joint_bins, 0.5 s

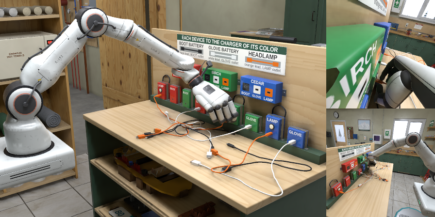R joints 10 40 83 -70 52 116, 785 -252 50, 39 -5 -92, -7 -100 3, 5, tips 24 48 155, 25 86 157, 9 61 105, -14 57 94, -30 56 83. Torso joints 517. Base. Camera -276 -1300 570, 55 78 -30, 81 -58 -2

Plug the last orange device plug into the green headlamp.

136 116 152 123 99 153 8 128 128 128 127 128 128 128 128 128 128 128 128 128 128 128 128 128 128 128
